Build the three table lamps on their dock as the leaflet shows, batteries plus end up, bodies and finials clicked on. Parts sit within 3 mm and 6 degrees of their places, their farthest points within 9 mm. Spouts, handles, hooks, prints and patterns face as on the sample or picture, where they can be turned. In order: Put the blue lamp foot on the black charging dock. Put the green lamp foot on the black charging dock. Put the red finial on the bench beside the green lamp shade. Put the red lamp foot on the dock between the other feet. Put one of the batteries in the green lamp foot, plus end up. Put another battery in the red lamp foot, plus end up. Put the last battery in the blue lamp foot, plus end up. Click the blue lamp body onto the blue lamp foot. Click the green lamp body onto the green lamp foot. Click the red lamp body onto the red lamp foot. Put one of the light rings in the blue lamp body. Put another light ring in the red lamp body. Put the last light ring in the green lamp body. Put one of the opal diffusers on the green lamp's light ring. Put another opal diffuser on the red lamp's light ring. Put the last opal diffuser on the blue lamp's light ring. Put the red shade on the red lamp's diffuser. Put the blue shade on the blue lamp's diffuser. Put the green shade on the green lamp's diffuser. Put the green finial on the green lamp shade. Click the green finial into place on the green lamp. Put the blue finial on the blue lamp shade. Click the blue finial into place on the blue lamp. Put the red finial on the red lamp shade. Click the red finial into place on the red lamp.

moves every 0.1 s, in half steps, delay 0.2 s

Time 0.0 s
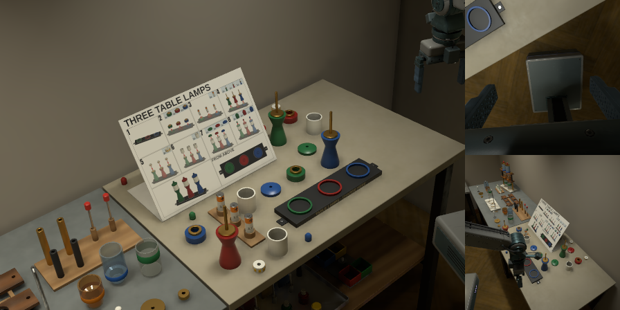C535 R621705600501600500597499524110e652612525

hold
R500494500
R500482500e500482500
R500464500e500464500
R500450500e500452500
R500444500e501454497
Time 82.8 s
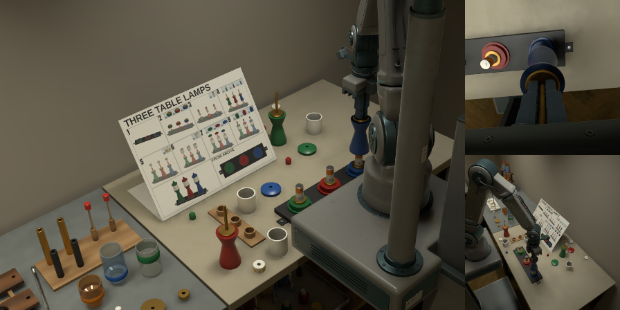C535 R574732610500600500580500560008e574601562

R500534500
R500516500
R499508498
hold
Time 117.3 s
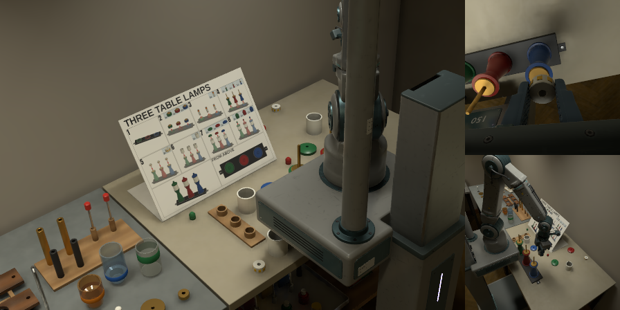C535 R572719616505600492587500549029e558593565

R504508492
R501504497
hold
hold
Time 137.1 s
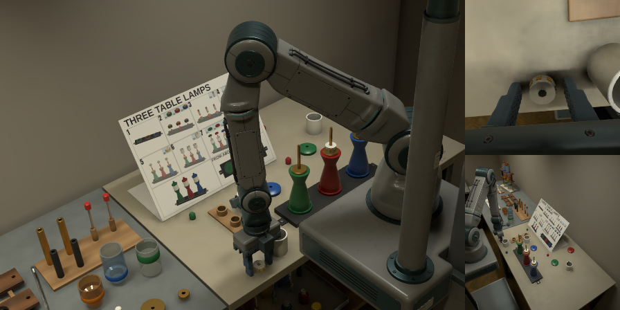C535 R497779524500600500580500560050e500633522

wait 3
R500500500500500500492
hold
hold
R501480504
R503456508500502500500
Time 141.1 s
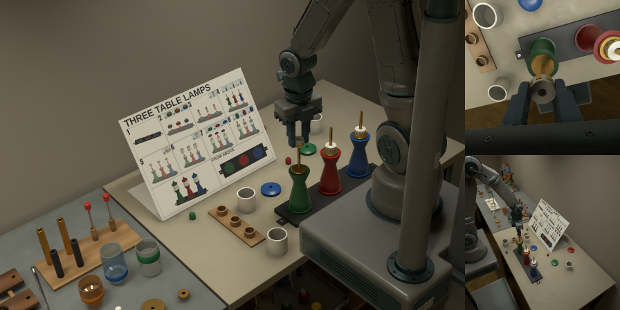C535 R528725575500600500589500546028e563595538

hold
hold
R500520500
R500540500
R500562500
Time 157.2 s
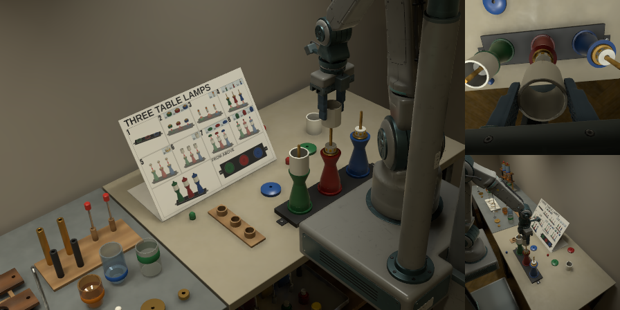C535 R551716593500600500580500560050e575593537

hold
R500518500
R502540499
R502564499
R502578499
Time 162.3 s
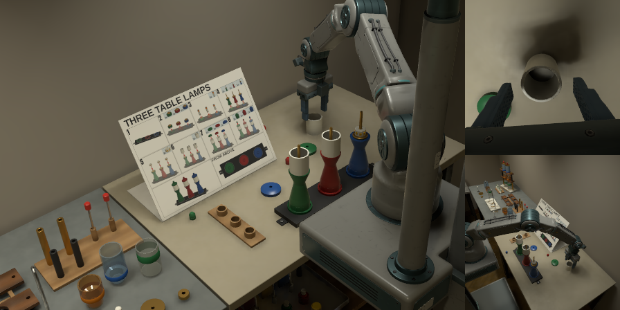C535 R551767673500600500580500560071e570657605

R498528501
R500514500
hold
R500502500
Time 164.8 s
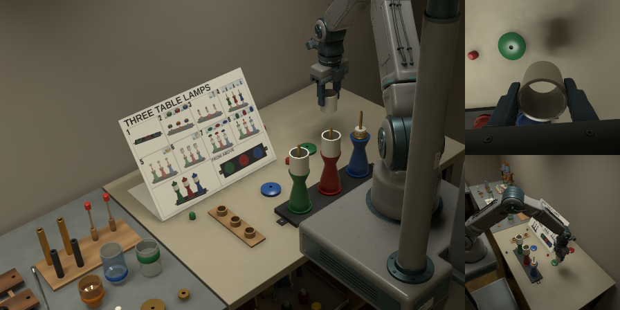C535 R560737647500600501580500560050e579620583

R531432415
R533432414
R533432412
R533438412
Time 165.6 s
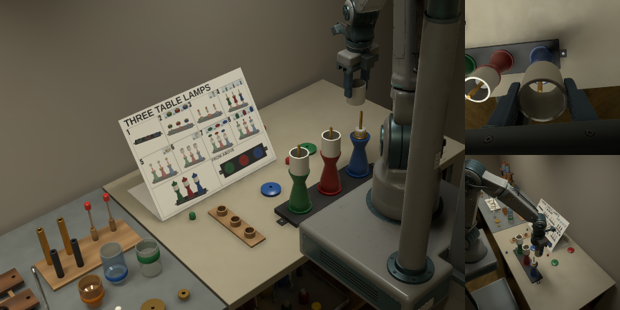C535 R572713613500600501580500560050e583596547

R505518490
R501512497
hold
hold
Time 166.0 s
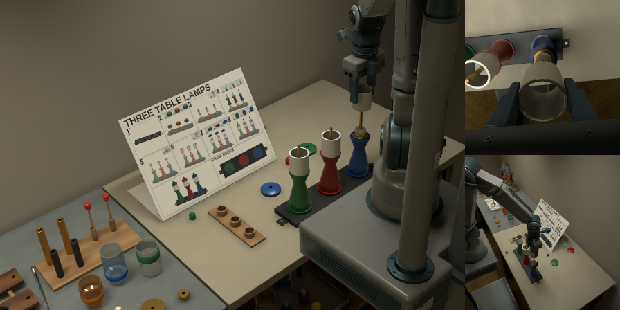C535 R574716609500600500580500560050e583596546

hold
R501518502
R503540501
R503564501
R501578502
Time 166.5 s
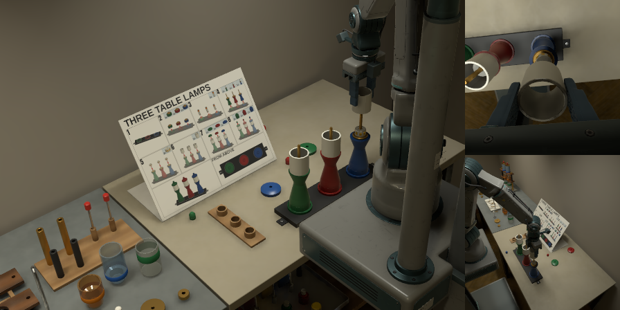C535 R574719609500600500580500560050e583597549

R500578500
R499566498
R499544498
R500528500
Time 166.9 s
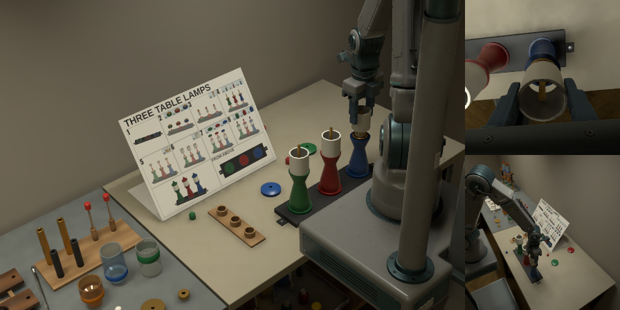C535 R574734609500600500580500560050e584603561

R500514500
R500508500
hold
hold
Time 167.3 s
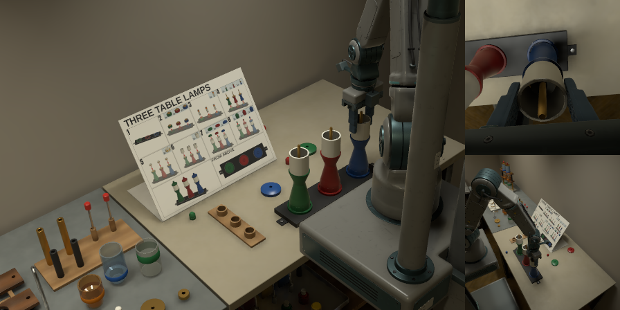C535 R574739609500600500580500560050e584605564

R500502500500500500515
hold
R500500500
hold
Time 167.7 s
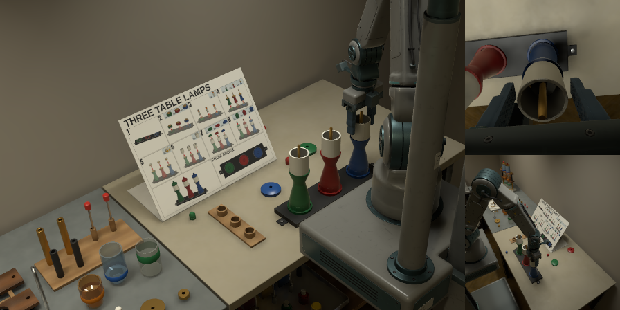C535 R574739609500600500580500560065e584605565

R500496500
R500482500
R500464500
R495452504
R491452510500498500500
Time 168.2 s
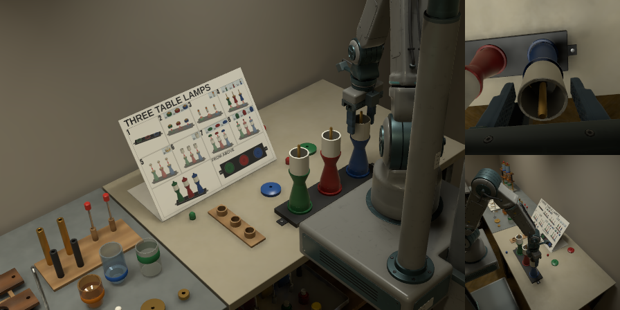C535 R574737609500600500580500560065e584603562

R485470518
R481492519500498500514
R484502516500498500500
R490502508
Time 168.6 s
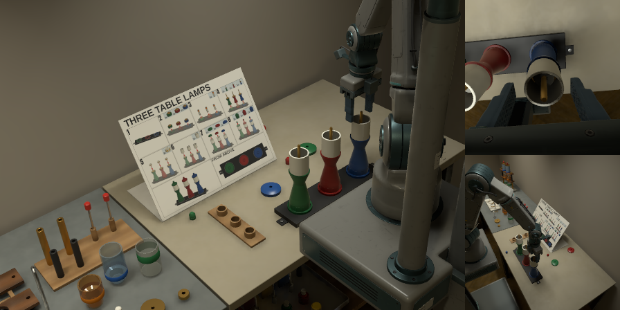C535 R572729612500600500580500560068e583601558

hold
hold
hold
B504500500
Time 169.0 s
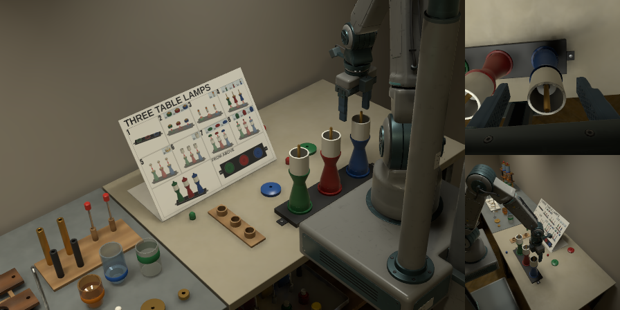C535 R570729613500600500579500561079e582602559

B514500500
B523500500
B523500500
hold
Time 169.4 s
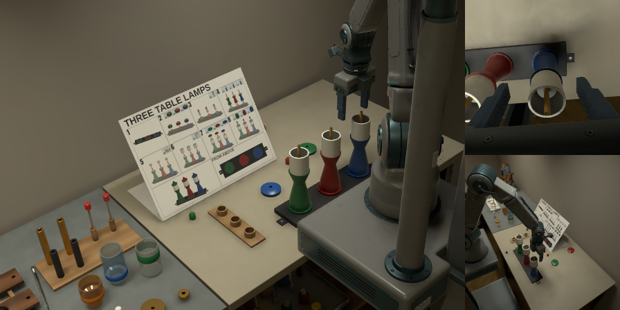C535 R568729617500600500579500561079e579602563

R503498497
hold
hold
hold
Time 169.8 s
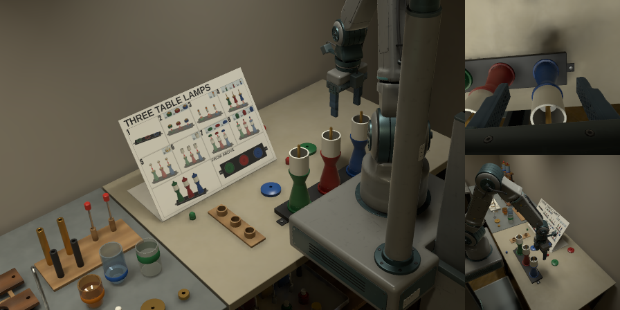C535 R566729619500600500579500561079e577602566

hold
R498500501
R486508514500496500500
R470516530500490500500
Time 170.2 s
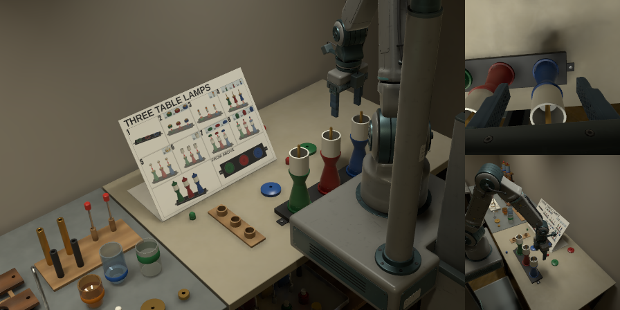C535 R566729619500600500579500561079e577602566

R452526549501478502500
R438534564503468503500
R430538571503462503500
R428538572503460503500
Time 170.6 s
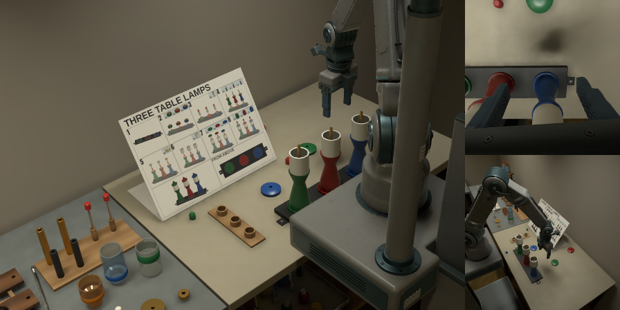C535 R557734628499600501570500571079e575608575

R429538570503460503500
R429538570503460503500
R429538570504460505500
R429538570504460505500
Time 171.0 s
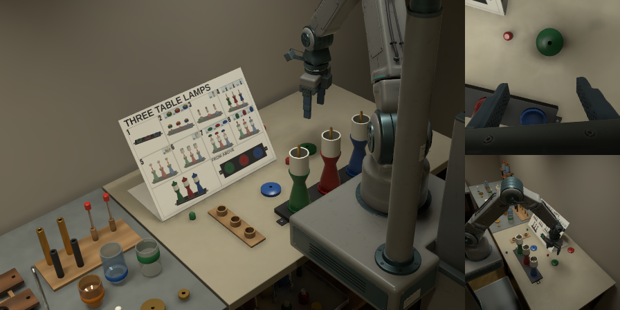C535 R542742643497600502547500588079e571619588

R431538569502460506500
R429538570501458504500
R429538570501460504500
R429540570501460504500
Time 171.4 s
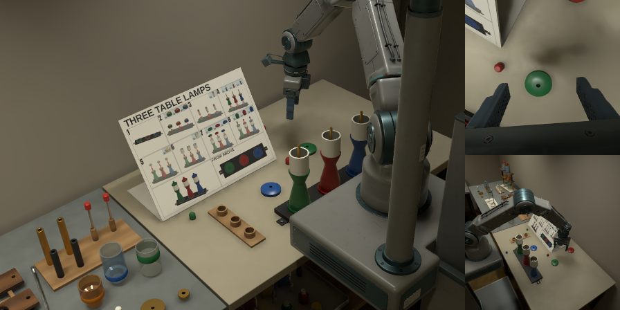C535 R528750657493600501520501598079e567634600

R430542571502464506500
R430548573502468506500
R434556566501478504500
R443562556503488501500
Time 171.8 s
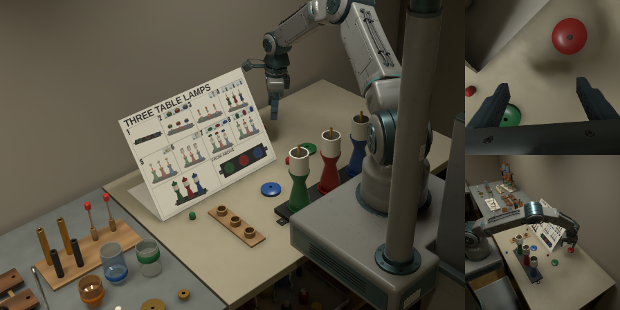C535 R514759672490600499494501600079e560655610

R461556539
R480544522
R494526508
R499512503
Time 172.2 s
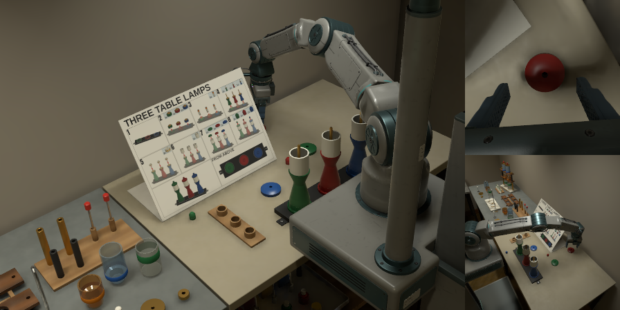C535 R505770680490600499488500599079e551674612

R500504500500500500500
hold
R500500500
hold
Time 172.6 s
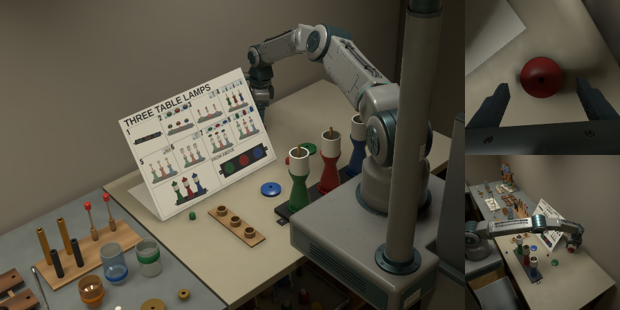C535 R505772681490599499488500599079e551676612

R500502500
R497516499
R497530499
R497536499
R499532498
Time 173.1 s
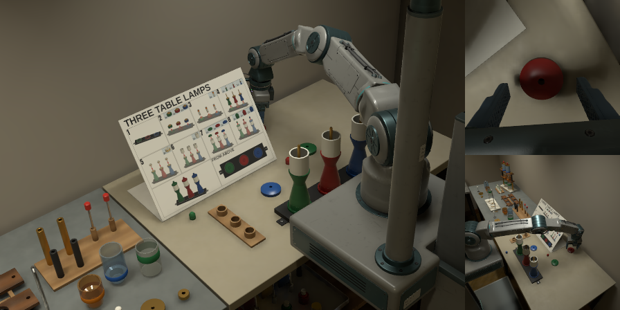C535 R504775681490599499488500599079e550678612

R499522498
hold
R500504500
hold
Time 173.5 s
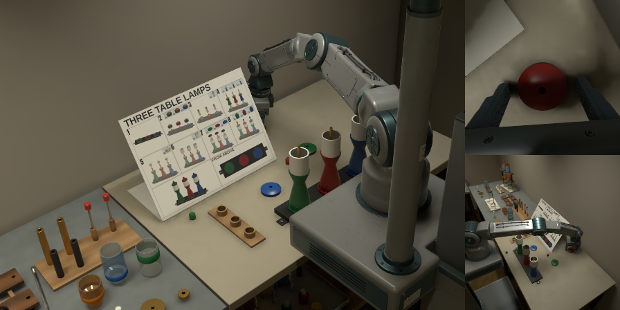C535 R504779680490599499488500599079e549682612

R500500500500500500473
hold
hold
hold
hold
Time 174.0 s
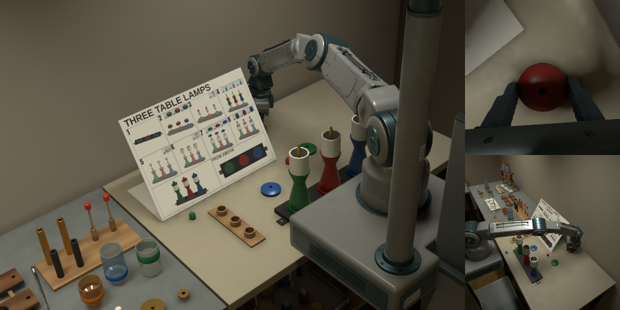C535 R504780680490599499488500599058e549682613

hold
R502480499500502500490
R503458497
R511430488500510500500
R515420478500518500500
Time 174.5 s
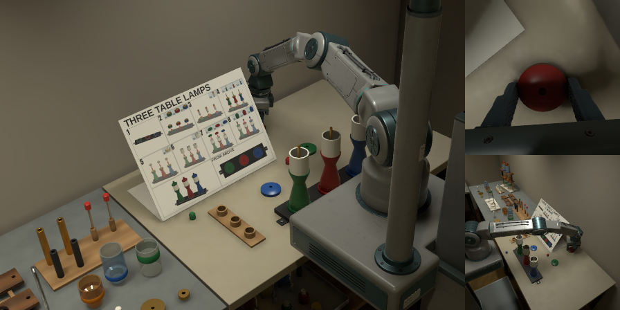C535 R504776680490599499489500599058e550678612

R517430477500520500500
R516454479498516501500
R509478488498510501500
R504490494499506498500e510490499
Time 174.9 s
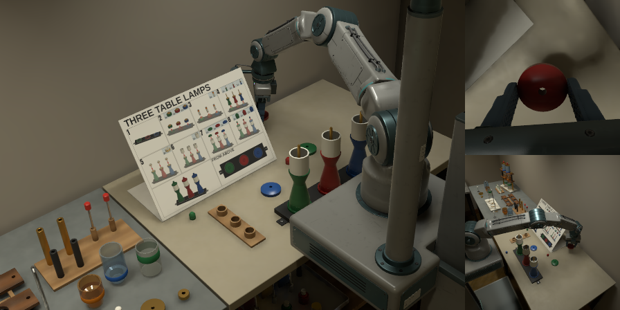C535 R508763676490599501501500600058e555662611

Re506500500
hold
hold
hold
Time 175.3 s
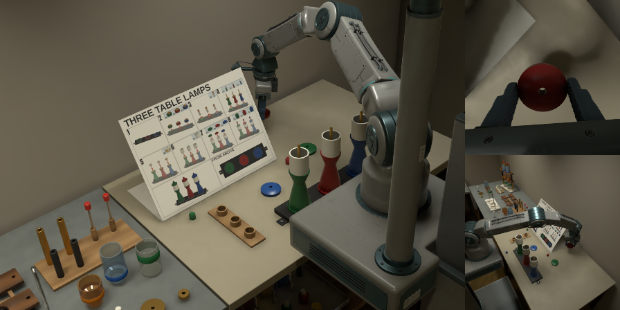C535 R508761675490600501504500600058e556660610

B496500500
B483500500
B467500500
R503494497501500502500 B454500500
B450500500
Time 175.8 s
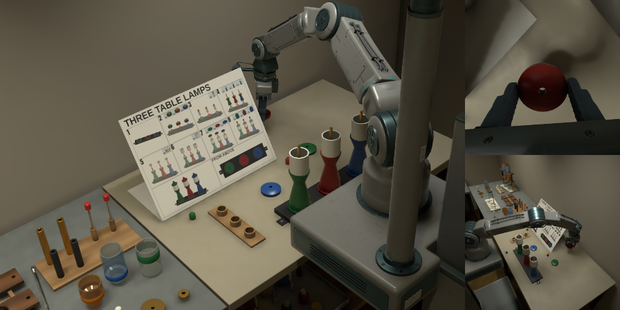C535 R510762673491600500504500600058e559660606

B454500500
B467500501
B485500501
hold
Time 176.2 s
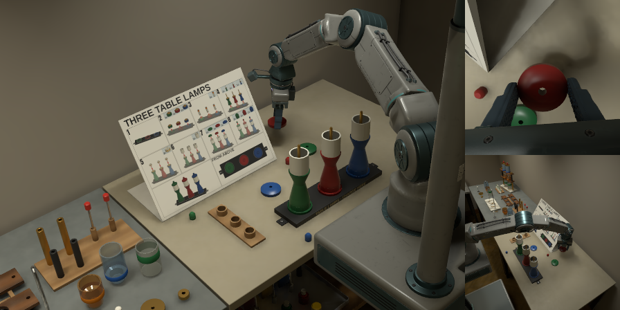C535 R522761657490599501504500600058e571660591

hold
hold
hold
hold
